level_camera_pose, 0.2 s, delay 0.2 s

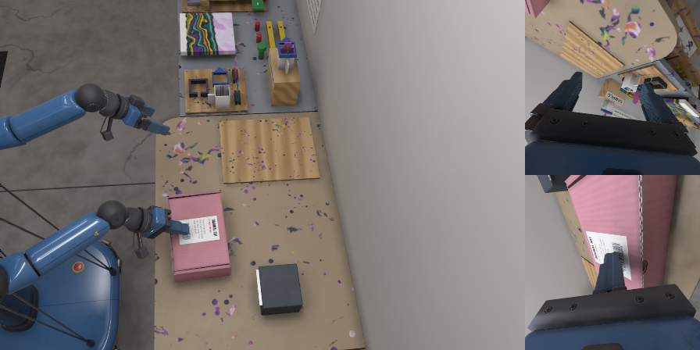R -136 1285 568, 76 64 13, -63 77 -10, 0. L -234 1186 874, 67 71 23, -53 24 81, 94. Base. Camera 1372, 6 86 51, 100 -7 0
R466821392576564513437577490000 L441797468567571523447524581094 B500500500

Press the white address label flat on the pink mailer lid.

R475820393576564513437577490000 L441796468
